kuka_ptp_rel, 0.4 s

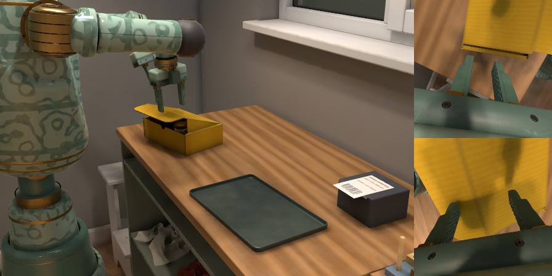R joints 87 7 -97 90 107 -96 13, 440 31 143, 7 2 -100, 98 17 8, 70. L joints 73 57 -77 112 100 -77 -9, 474 202 174, 22 -34 -91, -97 -15 -18, 28. Torso joints 382. Base. Camera -186 -1369 605, 44 83 -35, 88 -48 -3

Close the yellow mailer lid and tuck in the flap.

R: PTP_REL {A1 2.87, A2 0.17, A3 -0.40, A4 6.50, A5 -8.66, A6 1.12, A7 6.64}
L: PTP_REL {A1 -16.05, A2 10.38, A3 4.14, A4 9.62, A5 -21.62, A6 31.55, A7 -24.37}
L: GRIP(30.7)
